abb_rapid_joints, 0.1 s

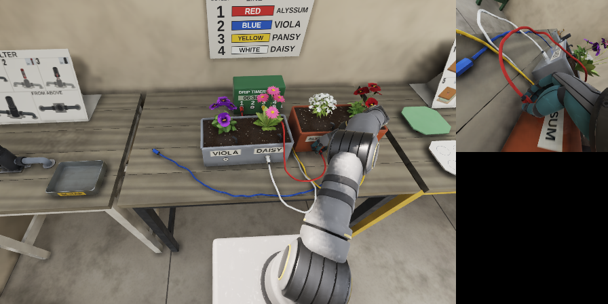R joints 27 69 -24 52 54 90 -150, 500 -228 887, 17 1 -99, -4 100 0, 9, tips 12 28 104, 20 49 105, 5 51 104. Torso joints 594. Base. Head -3 53. Camera 12 154 1557, 60 -3 -80, -5 -100 0
MoveAbsJ [27.1,68.6,-23.9,51.6,54.1,89.7,-150.2], vmax, fine, tool0;
g_MoveTo 9.3;
Set_thumb [12.0,28.1,104.4];
Set_index [19.7,49.4,105.2];
Set_middle [4.5,50.7,104.5];
Set_torso [593.9];
Set_base [0.0,0.0,0.0];
Set_head [-2.8,53.4];

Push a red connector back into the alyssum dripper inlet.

MoveAbsJ [26.8,67.1,-24.0,54.3,53.9,89.0,-151.5], vmax, fine, tool0;
g_MoveTo 0.0;
Set_thumb [13.2,46.3,97.9];
Set_index [17.9,38.8,101.3];
Set_middle [4.3,42.6,100.8];
Set_base [0.1,-0.2,0.0];
